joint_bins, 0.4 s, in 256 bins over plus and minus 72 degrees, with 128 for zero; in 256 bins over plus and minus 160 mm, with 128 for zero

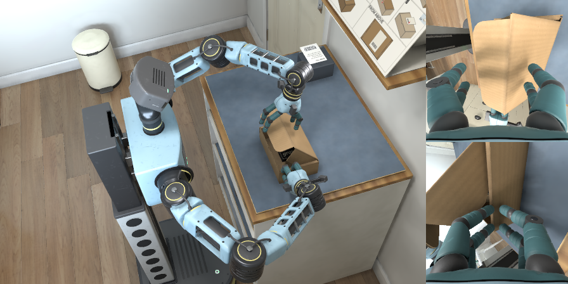R joints 97 67 -109 105 -35 52 -78, 456 -138 83, 0 83 -56, -1 -56 -83, 7, tips 19 -12 131, 19 12 131, -19 12 131, -19 -12 131. L joints 118 1 -109 57 -44 101 52, 465 -8 198, -28 0 -96, 96 -1 -28, 100, tips 18 58 131, 19 -58 131, -19 -58 131, -19 58 131. Torso joints 621. Base. Camera 93 -966 1422, 9 61 -78, 96 -26 -10

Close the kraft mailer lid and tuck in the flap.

128 128 128 128 128 128 128 12 128 128 128 128 128 128 128 128 128 128 128 128 129 129 128 132 126 124 129 180 128 118 128 128 136 129 128 137 128 128 118 128 128 128 128 128
